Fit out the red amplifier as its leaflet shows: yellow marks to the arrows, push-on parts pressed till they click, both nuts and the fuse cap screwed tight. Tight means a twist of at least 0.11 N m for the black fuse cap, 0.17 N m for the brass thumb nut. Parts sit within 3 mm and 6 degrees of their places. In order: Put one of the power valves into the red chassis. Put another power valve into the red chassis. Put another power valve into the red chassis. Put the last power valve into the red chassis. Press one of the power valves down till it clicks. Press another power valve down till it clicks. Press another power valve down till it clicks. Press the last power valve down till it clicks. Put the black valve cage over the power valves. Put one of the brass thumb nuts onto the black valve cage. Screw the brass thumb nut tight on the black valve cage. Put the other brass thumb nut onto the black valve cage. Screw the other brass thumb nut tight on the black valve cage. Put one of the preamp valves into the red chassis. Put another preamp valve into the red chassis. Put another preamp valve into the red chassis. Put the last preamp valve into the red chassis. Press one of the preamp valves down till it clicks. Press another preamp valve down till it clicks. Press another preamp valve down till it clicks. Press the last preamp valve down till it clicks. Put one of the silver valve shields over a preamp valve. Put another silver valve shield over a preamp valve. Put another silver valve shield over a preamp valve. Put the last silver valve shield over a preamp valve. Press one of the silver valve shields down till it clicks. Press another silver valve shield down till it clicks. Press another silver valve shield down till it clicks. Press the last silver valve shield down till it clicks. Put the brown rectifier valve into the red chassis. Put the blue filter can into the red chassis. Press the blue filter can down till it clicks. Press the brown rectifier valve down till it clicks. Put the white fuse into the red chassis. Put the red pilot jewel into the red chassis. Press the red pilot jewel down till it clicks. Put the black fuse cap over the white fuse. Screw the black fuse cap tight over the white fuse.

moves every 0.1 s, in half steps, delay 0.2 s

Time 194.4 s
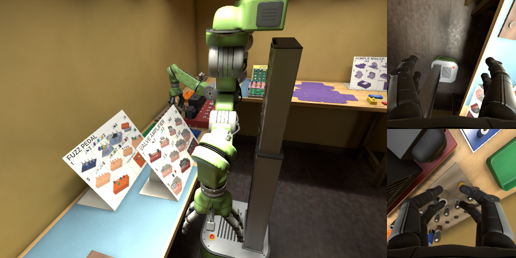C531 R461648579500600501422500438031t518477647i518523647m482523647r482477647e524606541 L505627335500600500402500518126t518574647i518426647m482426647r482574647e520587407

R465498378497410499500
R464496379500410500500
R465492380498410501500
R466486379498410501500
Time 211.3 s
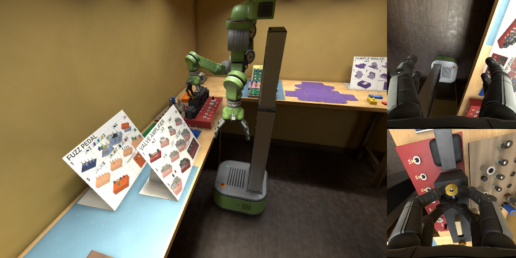C531 R494630586502600503410500544018t518484646i518518646m482506645r482495646e556594620 L537627450500600500402500518126t518574647i518426647m482426647r482574647e552586522

R489500505500420500500t500498500i500501500m500501500r500499500
R485500503500394500500t500498500i500501500m500502500r500498500
R483498499500382500500t500498500i500502500m500502500r500498500
R483498496500380500500t500495500i500505500m500507500r500493500
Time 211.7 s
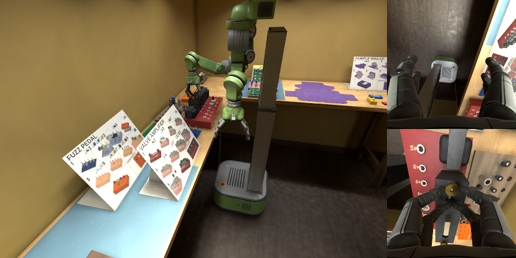C531 R492631587501600504400500506023t518481647i518520646m482508646r482493646e556593620 L537627450500600500402500518126t518574647i518426647m482426647r482574647e552586522

R484498494498380501500t500492500i500507500m500515500r500485500
R489498490498380501500t500495500i500505500r500486500
R492498488500378500500t500499500i500501500r500489500
R497500485500378500500i500498500
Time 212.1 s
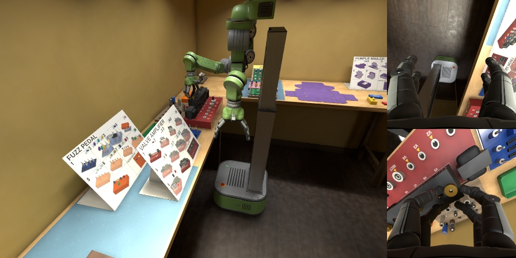C531 R488631585498600502431500427034t518475647i518525646m482516646r482484646e555590620 L537627450500600500402500518126t518574647i518426647m482426647r482574647e552586522

R500498481498378501500
R504498481498380501500
R508498483500380500500
R510498486500380500500
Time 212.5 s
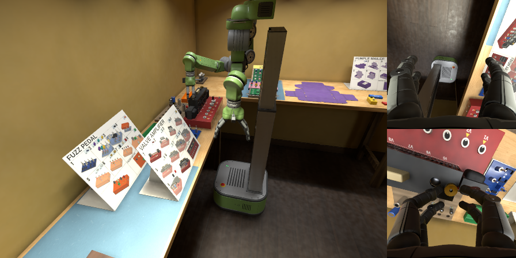C531 R487631581497600499513500401033t518476647i518524646m482523646r482476646e554587619 L537627450500600500402500518126t518574647i518426647m482426647r482574647e552586522

R514498489498378501500
R518498491498378501500
R520500494500380500500
R521498499500378500500e508494502
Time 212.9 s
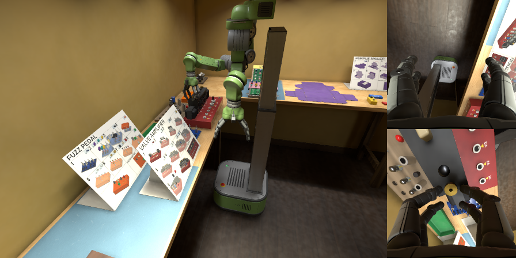C531 R489630578498600497578500438032t518476647i518524646m482523646r482476646e555583619 L537627450500600500402500518126t518574647i518426647m482426647r482574647e552586522

R521498503500380500500e508504502
R520500506500380500500e509506503
R518498510498378501500e508504505
R516500514500378500500e508504505
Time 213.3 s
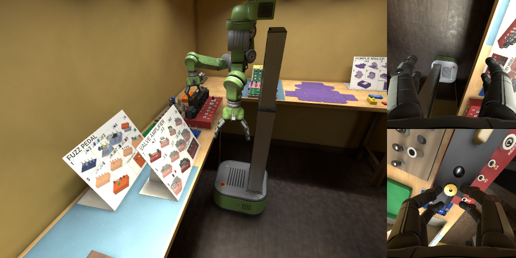C531 R493630578501600497595500531032t518476647i518524646m482523646r482476646e557582619 L537627450500600500402500519126t518574647i518426647m482426647r482574647e552586522

R512500516500380500500e505504504
R509500518500378500500e505502504
R506498520500378500500e503500505
R501498521500378500500e502500503
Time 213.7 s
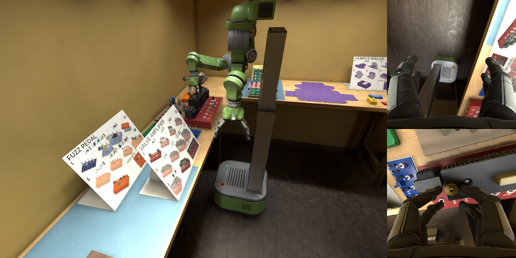C531 R496631580503600498547500588032t518476647i518524646m482523646r482476646e559583620 L537627450500600500402500519126t518574647i518426647m482426647r482574647e552586522

R499500520500380500500e499500503
R495500518500386500500e499494503
R494498516500400500500e499490503 Le500500500
R497498509500438500500
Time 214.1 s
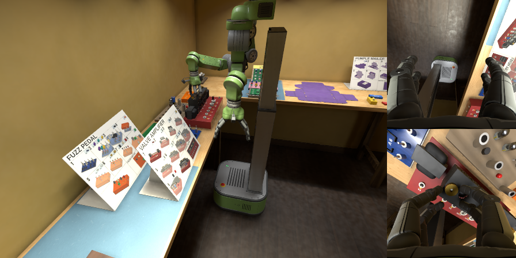C531 R496631584503600502452500588032t518476647i518524646m482523646r482476646e559583621 L537627450500600500402500518126t518574647i518426647m482426647r482574647e552586522

R500500504500476500500
hold
hold
Rt500503500i500498500m500498500r500502500
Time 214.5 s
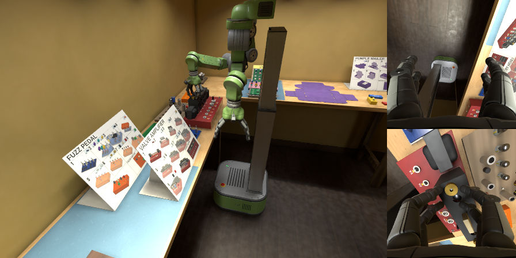C531 R495630586502600503423500564032t518476647i518524646m482523646r482476646e559581622 L537627450500600500402500518126t518574647i518426647m482426647r482574647e552586522

R503498501500502500500t500505500i500496500m500496500r500504500
Ri500496500
R503498501500508500500t500505500i500496500m500496500r500504500
R507500496500542500500i500496500m500496500r500504500
R509500492500580500500t500501500i500499500m500500501r500501500
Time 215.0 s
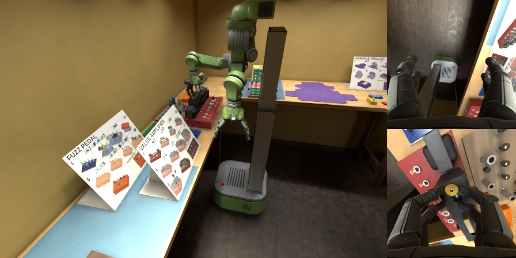C531 R495630586503600503424500565025t518480647i518521646m482520646r482479646e559581622 L537627450500600500402500518126t518574647i518426647m482426647r482574647e552586522

R509500487501604502500t500514494i500479491m500481492r500519492
R507498486500616500500t500526486i500463479m500465480r500535480
R504498483500620500500t500529484i500460475m500462476r500537477
R501498483500622500500t501525487i500465480m500478487r500521487
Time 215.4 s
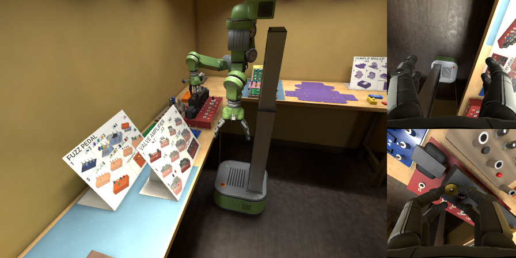C531 R496631584503600502463500593020t518483646i518518646m482516646r482484645e559584621 L537627450500600500402500518126t518574647i518426647m482426647r482574647e552586522

R496496483499622503500t501524489i500467483m500481490r500519490e492516491
R493496485499622503500t501522490i500470485m500483492r500517492e493508493
R491496489500620500500t500520492i500471487m500485493r500515494e491504494
R487498491500622500500t500518492i500474488m500488494r500512494e487508491 Le499500498
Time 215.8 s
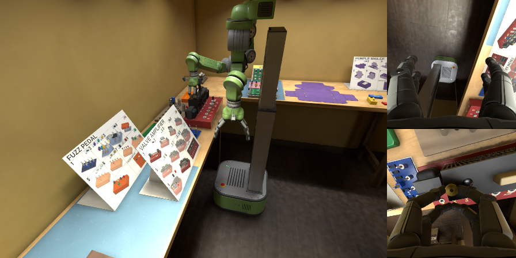C531 R495631579503600498557500582017t519484646i518517645m482505641r482495641e557589619 L537627450500600500402500519126t518574647i518426647m482426647r482574647e552586522

R485498495500622500500t500516494i500479491m500491496r500509496
R484498498500622500500t500512495i500484493m500496498r500504498e488512493
R483498504500622500500t500509497i500488496m500499500r500500501
R485498507500622500500t500507497i500491497m500503501r500497501e492504498
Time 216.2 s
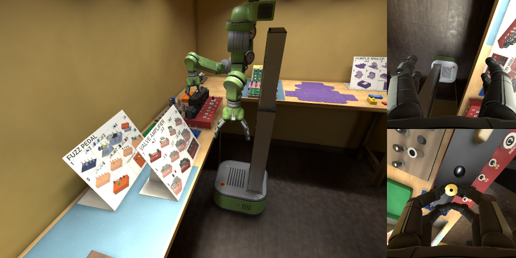C531 R492631577501600497600500508017t519484646i518517646m482505642r482494642e555591618 L537627450500600500402500519126t518574647i518426647m482426647r482574647e552587522

R488498510500622500500t500506498i500493498m500504502r500496502e494504499 Le499496498
R490498514500622500500t500505499i500494499m500505502r500495502e496504500 Le500496500
R492498517500622500500i500494498e498502504
R496498519500622500500t500506498m500501500r500499500e500498504
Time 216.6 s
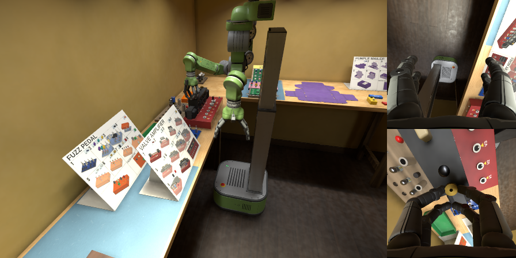C531 R488631579498600497570500428019t518483646i518517646m482509644r482491644e553592618 L537627450500600500402500518126t518574647i518426647m482426647r482574647e552586522

R500500519500622500500t500505498i500495498m500502500r500498500e502500503
R505500518500620500500t500504499i501496499m500503501r500497501e505496504
R509498518500622500500t500503499i501497499m500504501e507492507 Le500506496
R512500519500622500500t500506498i501494498m500499500r500501500e507494503
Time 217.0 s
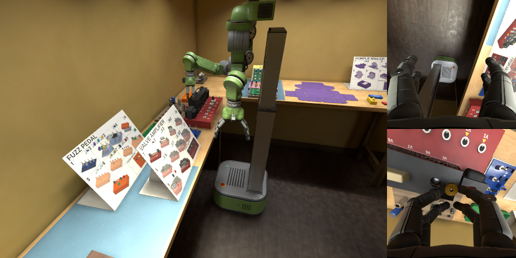C531 R487631583497600500489500401019t518482647i518518646m482511644r482488644e553593618 L537627450500600500402500518126t518574647i518426647m482426647r482574647e552586523

R514500515500622500500i501493498e508494505
R518498512500622500500t500507498i501492498m500496499r500503499
R520498509500620500500
R521500503500620500500m500499500
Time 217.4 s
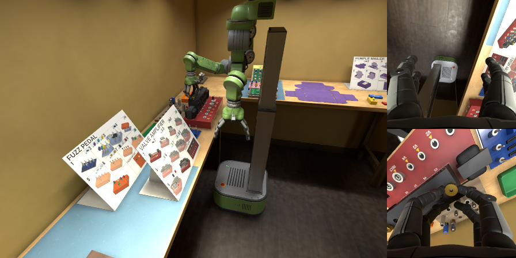C531 R489631586498600502423500436019t518483647i518518646m482512645r482487645e554591620 L537627450500600500402500519126t518574647i518426647m482426647r482574647e552587522

R519500500500614500500t500504498i501494498m500502500r500499500
R518498498500600500500t501504499i500495499m500503501r500497501
R512498500500562500500t501503499i500496499m500504501
R506500501500524500500r500497501
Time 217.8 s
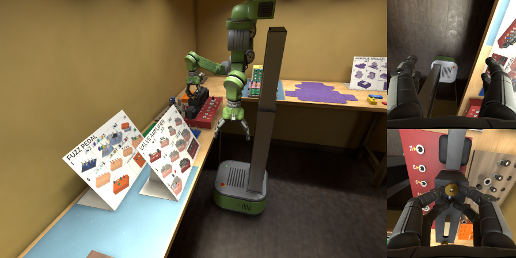C531 R493631587501600503403500526019t518483647i518518647m482511644r482489645e555594620 L537627450500600500402500518126t518574647i518426647m482426647r482574647e552586522

R503500501t500503499i500497499m500503501r500497501
hold
Rt500502499i500498499
Rt500501500i500499500m500499500r500501500
R501500502500492500500t500499500i500501500
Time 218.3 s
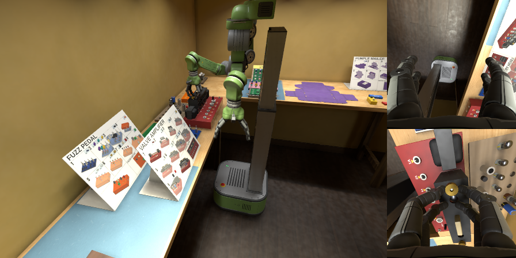C531 R494631586501600503410500544020t518483647i518519647m482515646r482485646e556594620 L537627450500600500402500518126t518574647i518426647m482426647r482574647e552586522

R495498503500458500500t500498500m500500499r500500499
R489498505500420500500t500498500i500502500m500502500r500498500
R485500503500394500500t500497500i500502500m500504500r500497500
R484500501500382500500t500494500i500505500m500507501r500493501
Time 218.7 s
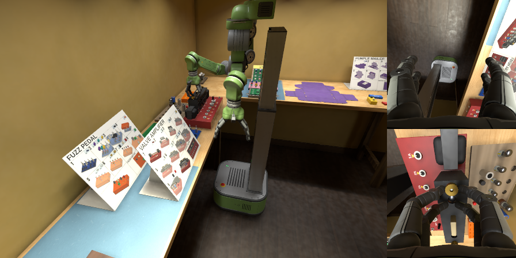C531 R493631586501600503405500532022t518482647i518520647m482514646r482485646e556594620 L537627450500600500402500518126t518574647i518426647m482426647r482574647e552586522

R483498496500380500500i500503500m500507501r500493501
R486498493500380500500t500497500
R490498488500378500500m500504500
R493498485500378500500t500501499m500502500r500498500
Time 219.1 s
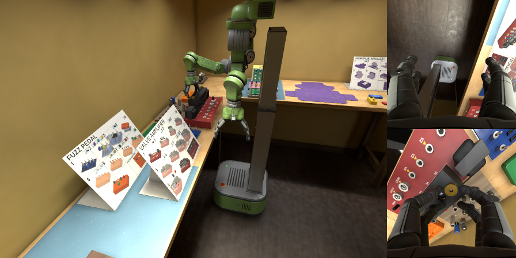C531 R489631586498600503417500444033t518475647i518524647m482521646r482479646e555591620 L537627450500600500402500518126t518574647i518426647m482426647r482574647e552586522

R497498485498380501500
R499498484498380501500
R504500483500380500500
R508498483500378500500
